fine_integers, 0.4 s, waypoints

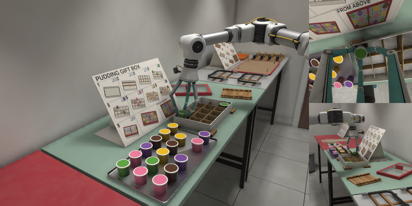R 597 -151 64, 11 10 -99, -74 -65 -15, 40, tips 0 -25 199, 24 14 199, -23 13 199. Base. Camera 204 710 482, 50 -79 -37, -85 -52 -4
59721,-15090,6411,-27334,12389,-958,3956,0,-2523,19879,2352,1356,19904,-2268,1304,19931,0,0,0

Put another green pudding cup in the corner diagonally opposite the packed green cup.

59752,-15106,5664,-27321,12405,-984,2479,0,-1861,19727,1358,829,19661,-1285,772,19688,6,-21,2
